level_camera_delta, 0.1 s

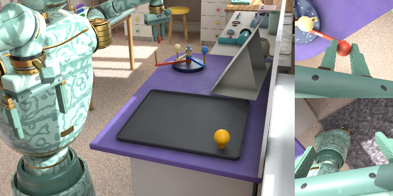R -251 375 633, 0 100 0, -60 0 -80, 110. L 29 484 1505, 5 100 0, -93 5 -36, 24. Base. Camera 671, -2 47 88, 100 5 0

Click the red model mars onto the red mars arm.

R500501500 L482515538502513500491 B500500500
